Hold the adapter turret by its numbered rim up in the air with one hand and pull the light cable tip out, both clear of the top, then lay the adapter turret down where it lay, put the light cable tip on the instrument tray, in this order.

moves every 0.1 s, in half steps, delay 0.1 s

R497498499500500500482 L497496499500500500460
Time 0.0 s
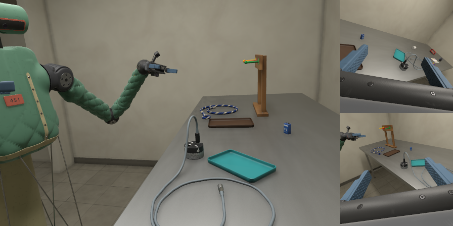C513 R412507380578507563563489423110e297605345 L498512558564507424428472437110e387590657

R506502505499502503500 L499498488503502501460
R517510515500502507500 L502498467506508501460
R538522530500504514500 L507500439512516499460
R559532544500508522500 L512502412516522499467
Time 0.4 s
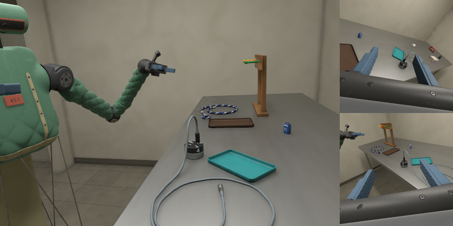C513 R415509383578510562563492423092e297604343 L498512553561510421425474439064e389588658

R571538554501510526500e540460463 L514504393521526498500
R570540556498510526500e556464469 L515506391521528498500
R556534549497510521500 L511504410518524498500
R539524536499508516500 L506500435513518498500
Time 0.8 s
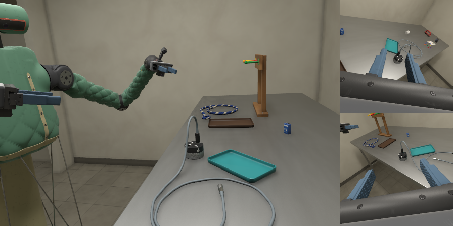C513 R431517394579525557558502418092e305596336 L502514531545521413414483451039e407568663

R528518527500504510500 L501500451511514498500e549428505
R524516525500504510500 L500500454511512498500e544418508
R527516525500504510500 L504500456511512498500e548432496
R529516524500504510500 L505502458509512499500e553486471
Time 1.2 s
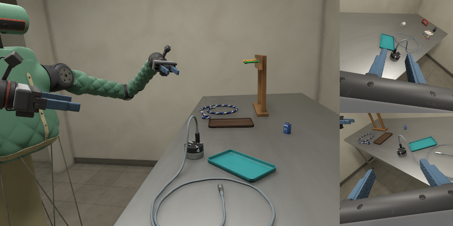C513 R438522400578532553554507416092e313594334 L504515520537528411410488459039e418550665

R530518526500504510500 L506504452509512499500e562540445
R530520526498504508500 L508504451509512496500e567566428
R530518526498504508500 L505502451509514496500e567570420
R531520527498506511500 L505502448512514497500e570570411
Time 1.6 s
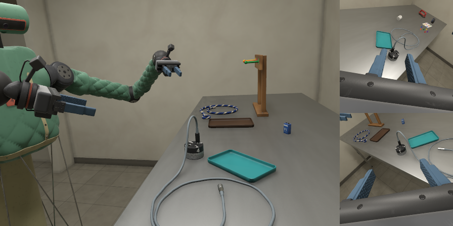C513 R445527406577538551551510415092e322593335 L506516510529533410406492467039e429554656

R539526536496506512500 L507504432517518496500e581560396
R549532544497506514500 L510506418518522495500e588534391
R557536548497508514500 L514508411520524494500e589510393
R563542556497510517500 L515510402524526493500e592500383
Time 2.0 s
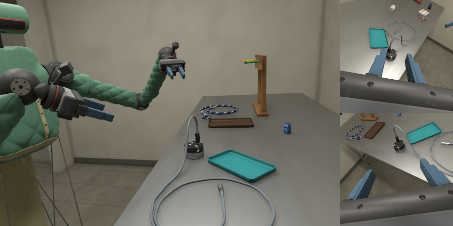C513 R456533415575546547546514412092e335593338 L509518494517543412402498480039e445564636

R564544558494510516500 L517508401526526492500
R565544560493510515500 L517508401525526490500
R564546558495510513500 L515510405525526490500
R564546558493510512500 L514508408525526490500
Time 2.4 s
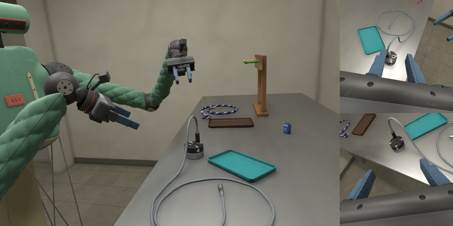C513 R471544427572557539538515409092e354594347 L513521473503559419400506501039e463562612

R567548559494510509500 L512504422523522491500
R566548554492512506500 L508502448517514493500
R567548556491512504500 L502498472
R567548551491512501500 L499498491502502499500
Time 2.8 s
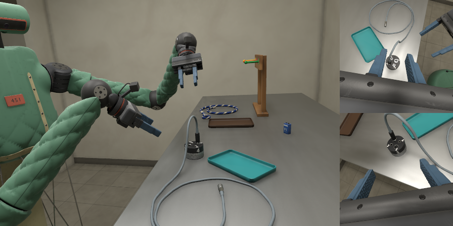C513 R486555440571563530529512405092e369596358 L516523458495570429402510517039e474555592

R568552546489516495500
R568554539487518492500
R553542524489516491500 L496496498
R537528511492510488500
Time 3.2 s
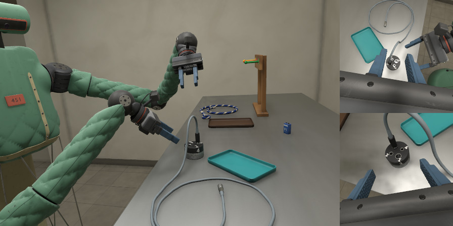C513 R501567449575564516518504402092e379599370 L516523458495570429402510517039e475555591

R519514504496506491500
R504502499 L496496498
hold
hold
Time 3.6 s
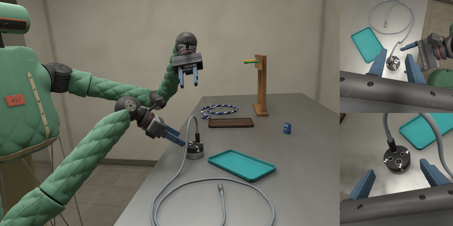C513 R505570450579560511514500401092e380601373 L516523458495570429402510517039e475555591

hold
L497498499
hold
R495494496 L494494499
hold
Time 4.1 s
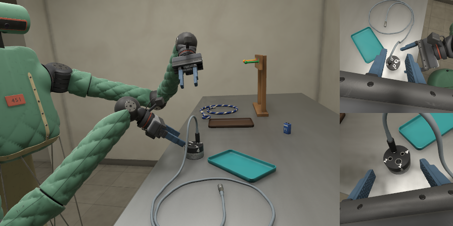C513 R505570450579560511514500401092e380601373 L516523458495570429402510517039e475555591

hold
hold
R506502501
R516510501
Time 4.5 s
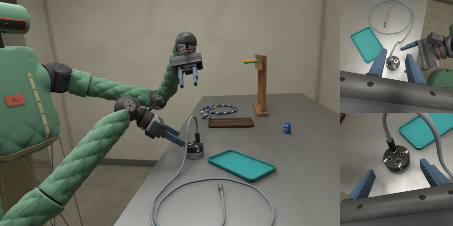C513 R505570450579560511514500401092e380601373 L516523458495570429402510517039e475555591

R529520504
R541528506500500500500
R546532507
R543530507 L496496498
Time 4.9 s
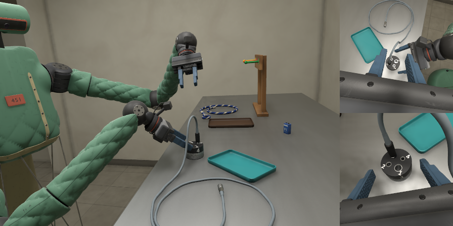C513 R513575451579561511514500401092e382601376 L516523458495570429402510517039e475555591

R531522503
R520514501500502500500 L496496498
R508504502
R501498502500500500500
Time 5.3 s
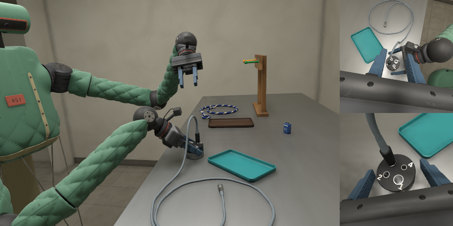C513 R520581451579561511513500401092e384601379 L516523458495570429402510517039e475555591

hold
R496496498500500500460
R496496498500500500460
R499496498500500500460
R499496498500500500460
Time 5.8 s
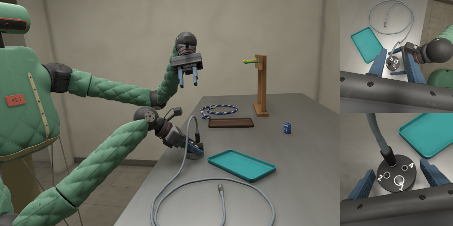C513 R520580452579561511514500401088e384601379 L516523458495570429402510517039e475555591

R497496499500500500460
R497496499499500498490
R497496499500500500490
R497498499500500500490
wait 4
R497488499 L498502494
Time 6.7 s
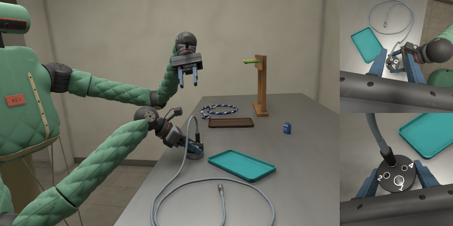C513 R520580451579561511514500401070e384601379 L516523458495570429402510517039e475555591

R496476498 L498508487
R496456491504496495500 L497516478
R492442481509490492500 L496522469501500497500
R487432467515484487500 L495528465
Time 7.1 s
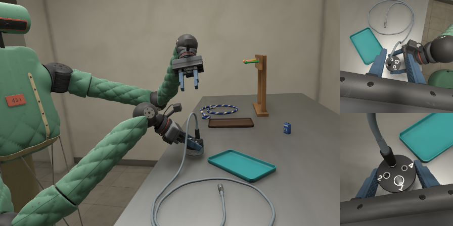C513 R520575450579559513516501401070e385600378 L516526454495570429402510517039e475556589

R485428457520480484500 L495530465
R484432452520480484500 L495530467500498500500
R487436456520480484500 L496528469
R489450466517484486500 L496520476
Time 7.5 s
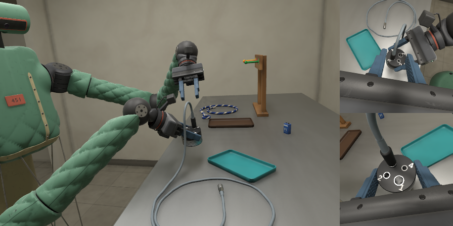C513 R517561442582548532530512406070e379598369 L515533447496570429402511516039e475559585

R491466477510490490500 L497512485
R495480489
R497488495503498498500
hold
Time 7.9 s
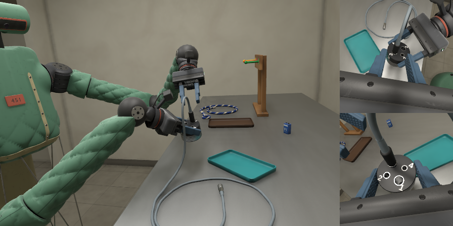C513 R516556438582541541537517409070e375596364 L515536444496570429402511516039e475561583

hold
L496496498
R497494499
R498494501
R497494502
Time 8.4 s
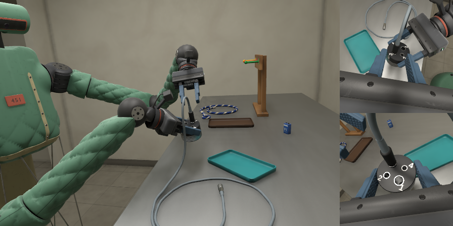C513 R516556438582540541538517409070e375596364 L515536444496570429402511516039e475561583

hold
L496496498
hold
hold
L498502494
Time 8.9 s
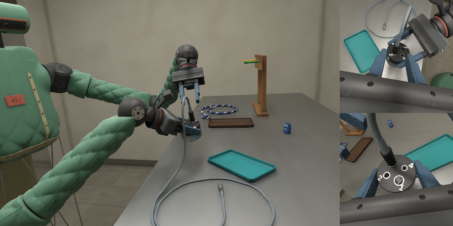C513 R516556438582540541538517409070e375597364 L515536444496570429402511516039e475561583

L498508489
L495518479
L495526472
L495530467502502499500
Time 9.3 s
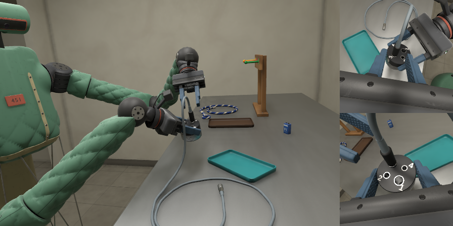C513 R516556438582540541538517409070e375597364 L515539441496570429402511516039e475562581

L497526471
L497520478
L496512483
hold
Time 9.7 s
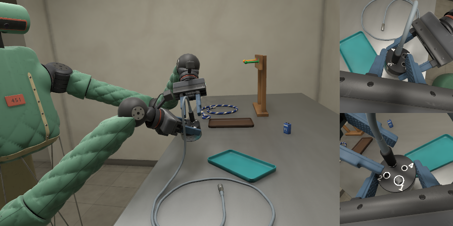C513 R516556438582540541538517409070e375597364 L515545436496571430402511517039e475564577

R497494499 L496498498
L497496499500500500462
hold
hold
hold
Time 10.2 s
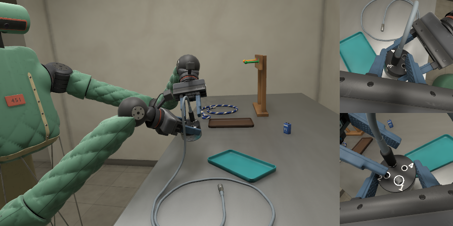C513 R516556438582540541538517409070e375596364 L515546435496571430402511517030e475565577

hold
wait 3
L497494499
L496490498
L494480495
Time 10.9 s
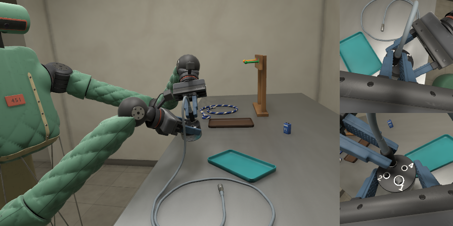C513 R516556438582540541538517409070e375596364 L515545435496571430402511517015e475565577

L493472493e506498477
L492460491
L490452490
L489448488
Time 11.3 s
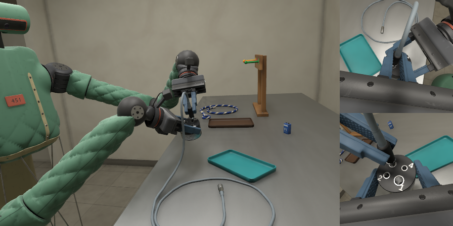C513 R516555438582539541538517409070e375597364 L514541434495571430402511517015e476564574

L489452488
L492466491
L494476495
L495486496
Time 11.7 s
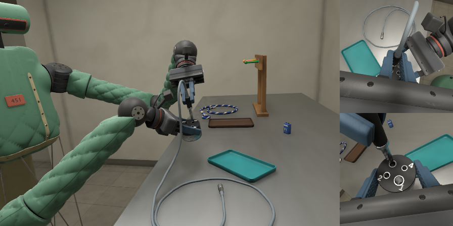C513 R516556438582540541538517409070e376597364 L513533432496571430402511517015e478559571

hold
hold
hold
R498502508498502501500 L505498497505500497500
R501510519495506503500 L514500493511504495500
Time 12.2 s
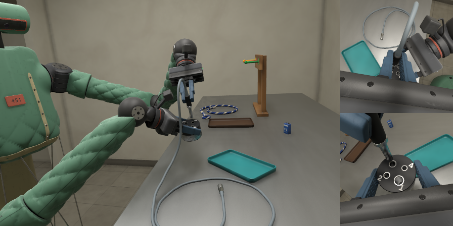C513 R516556438582540541538517409070e376597364 L513532431496571430402511517015e478558570

R504524534490510507500 L524502489520508491500
R506536544487512509500 L533504485528510488500
R508546548483516511500 L536506482531510489500
R507552539483518514500 L535510483533510487500
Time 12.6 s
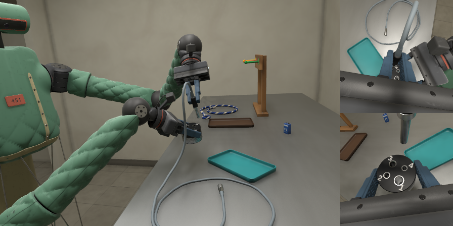C513 R518562445582547533531513406070e380598370 L518533429497580440404514524015e482550564

R501556530483520514500 L535510483531512486500
R498554518483518511500 L533510485531512486500
R497542507487512509500 L533514485531512486500
R497530502493506507500 L533516485531512486500
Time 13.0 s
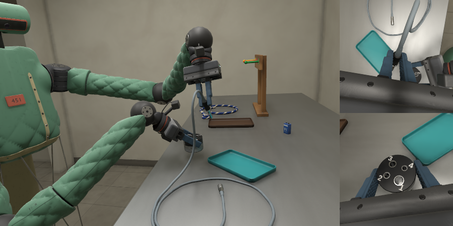C513 R519574451580558515517502401070e385600378 L526536426501592461408516536015e486539554

R496518501 L531518489531510486500
R496510501500502500500 L529520490534512486500
R497502499 L528524488533512487500
R497498499500500500522 L528524488531512486500
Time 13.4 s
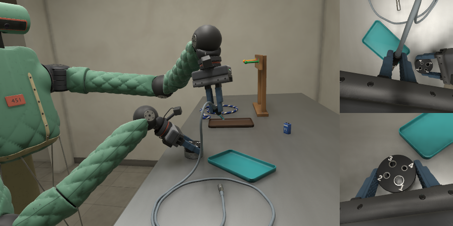C513 R519580452578561511513500401070e385601379 L534541423507598484413514548015e487529543

L526526492531512486500e497466442
L526528492531512486500e496456445
L524530493531512486500e494464441
L524532493531512486500e490480436
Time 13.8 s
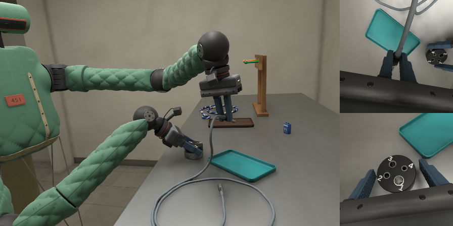C513 R519580452578561511513500401092e384601379 L541548421517598506419510558015e487520533

L522536493530512487500
L521534495530510487500
L515526497524508489500
L508516497514506493500
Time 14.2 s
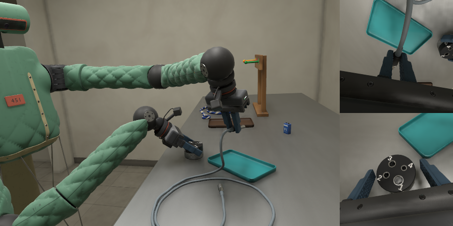C513 R519580451578561511513500401092e384601379 L546556420527592527425503566015e485516523

L503506501508504497500
R498498501
hold
hold
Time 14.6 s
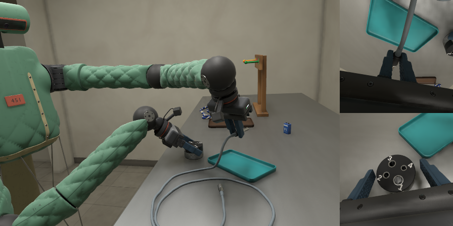C513 R519580451578561511513500401092e384601379 L548559419531589533427500569015e484515520

hold
R498496501
hold
L497498502
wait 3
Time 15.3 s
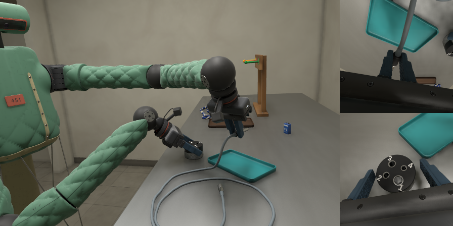C513 R519580451578561511513500401092e384601379 L548559419531589532427500569015e484515520

R486490497 L498502501
R471480496 L498508501
R448468495 L497522499
R429458493 L497536499
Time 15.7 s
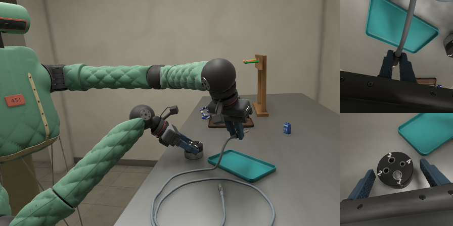C513 R515578451578561511513500401092e383601378 L548561419531589532427500569015e484516520

R420452489 L500554500
R419450488 L502566499
R420448489 L502570499
R427450492 L500566500
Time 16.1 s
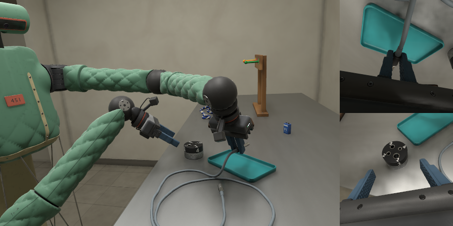C513 R498568448579561511513500401092e378601372 L548574419531589533427500568015e484521519

R445460494 L498548501
R464474498 L497534502
R482486502 L498518501
R494494502 L498508501
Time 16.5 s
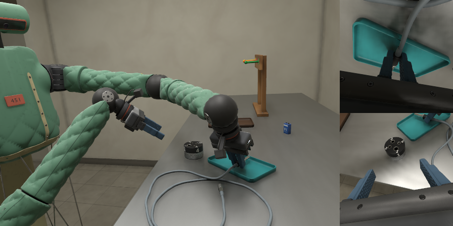C513 R488561447579561511513500401092e375600368 L549584419531589533427500569015e483527519

L498500501
hold
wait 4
R498498504
hold
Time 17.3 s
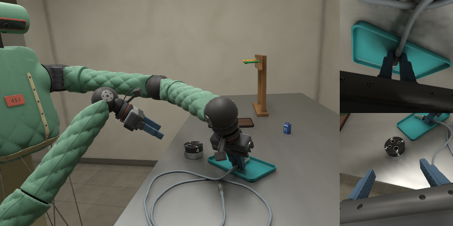C513 R488561447578561511513500401092e375600368 L549585419531589532427500569015e483528518

hold
hold
L498498501500500500516
hold
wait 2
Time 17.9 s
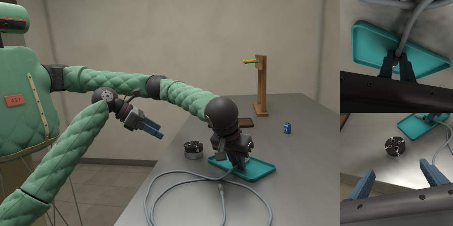C513 R488561447578561511513500401092e375600368 L549585419531590532427500569023e483528518

R499498503 L497496502
hold
hold
hold
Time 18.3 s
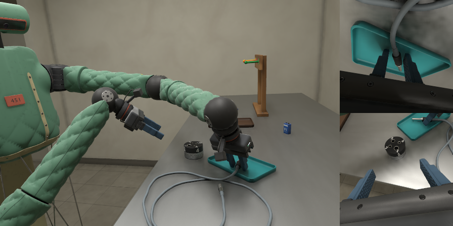C513 R488561447578561511513500401092e375600368 L549585419531589533427500569031e483528518

L498492501
L498486501499500498500
L498464504496500498500
L497434509491500497500e505488514
L496414519486500497500
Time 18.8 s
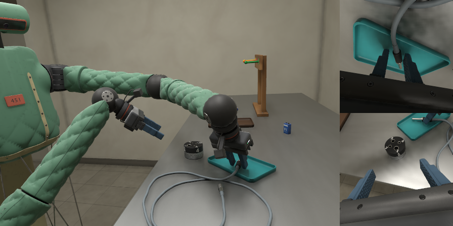C513 R488561447578561511513500401092e375600368 L549582419532590531427501569031e484526520

L494406533485500496500
L490408546485500496500
L488418557483500497500
L490434556486500497500
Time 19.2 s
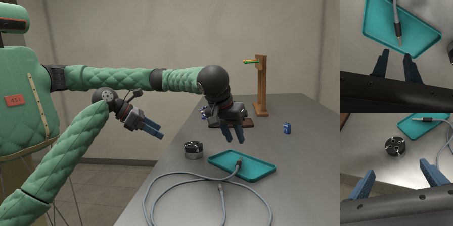C513 R488561447578561511513500401092e375600368 L547563425535591522428511568031e487520533

L491456543491500497500
L494474526
L496488512
R497496499
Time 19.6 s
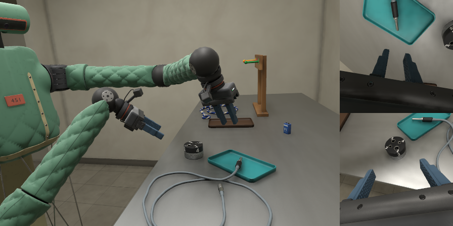C513 R488561448578561511513500401092e375600368 L546553435537592514428518567031e488517547

hold
R497496499
hold
hold
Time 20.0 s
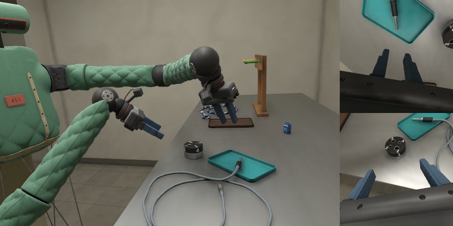C513 R488561448578561511513500401092e375600368 L546553435536592515428518567031e488517547

L498496501
hold
hold
hold
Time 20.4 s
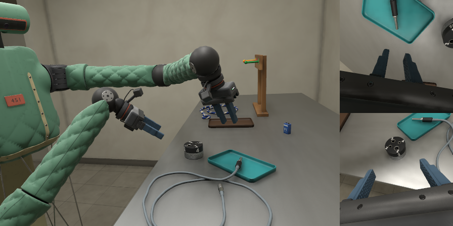C513 R488561447578561511513500401092e375600368 L546553435536592515428518567031e488517547

hold
hold
hold
hold
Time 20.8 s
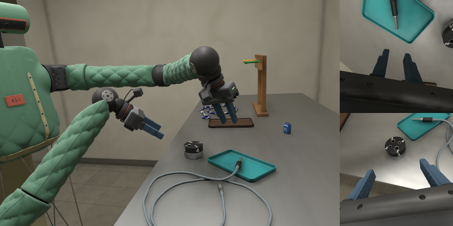C513 R488561447578561511513500401092e375600368 L546553435536592515428518567031e488517547

done
